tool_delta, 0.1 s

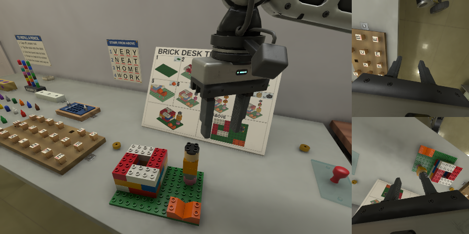R 83 162 243, 0 100 0, -95 0 -30, 50. L -379 213 210, 0 100 0, -50 0 -87, 44. Base. Head 0 30. Camera 335, 0 50 87, 100 0 0

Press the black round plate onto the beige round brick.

R536453487500501500500 L500500500500500500500 B500500500 E499500
